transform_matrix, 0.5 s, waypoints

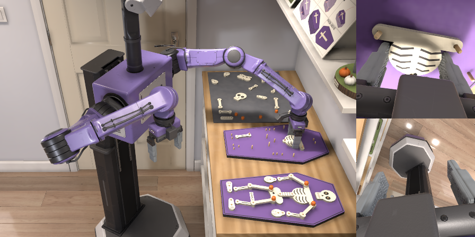R 343 -268 286, 0 0 -100, -38 -93 0, 94. L 656 324 28, 1 0 -100, 48 -88 0, 78. Base. Camera 866 -1117 1146, -39 71 -59, 88 48 -1
right matrix: 0.925 -0.379 0.002 0.343 -0.379 -0.925 -0.001 -0.268 0.002 0.000 -1.000 0.286; gripper: 0.094
left matrix: 0.879 0.478 0.006 0.656 0.478 -0.879 0.002 0.324 0.007 0.001 -1.000 0.028; gripper: 0.078
base: 0.000 0.000 0.000

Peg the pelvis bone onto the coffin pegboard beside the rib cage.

right matrix: 0.926 -0.379 0.002 0.343 -0.379 -0.926 -0.001 -0.267 0.002 0.000 -1.000 0.286
left matrix: 0.879 0.477 0.007 0.657 0.477 -0.879 0.003 0.324 0.007 0.000 -1.000 0.031; gripper: 0.093
